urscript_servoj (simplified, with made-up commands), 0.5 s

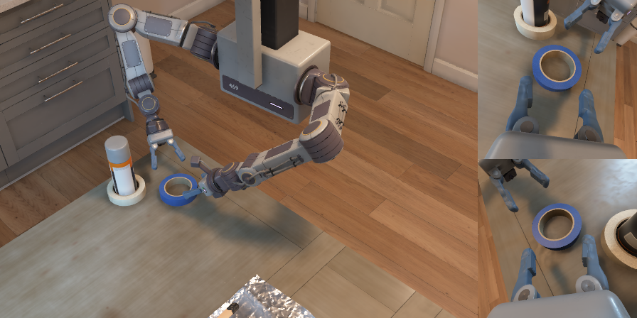R joints 129 56 15 134 -7 4 80, 337 -135 65, 37 70 -61, 89 -46 1, 72. L joints 107 32 47 112 1 -9 84, 364 2 66, 6 -79 -61, -100 -8 0, 72. Torso joints 457. Base. Camera 1262 962 1335, -56 -49 -67, -63 77 -4
right: servoj([2.2438, 0.9752, 0.2568, 2.3330, -0.1223, 0.0710, 1.3917])
right: rq_move(0)
left: servoj([1.8703, 0.5663, 0.8123, 1.9630, 0.0244, -0.1648, 1.4734])
left: rq_move(0)
set_torso([0.457])
set_base([0.000, 0.000, 0.0000])

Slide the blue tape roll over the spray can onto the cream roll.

right: servoj([2.0450, 0.9071, 0.3220, 2.2499, -0.2189, 0.1121, 1.3443])
left: servoj([1.7679, 0.5050, 0.8024, 1.8849, -0.0201, -0.1381, 1.4315])
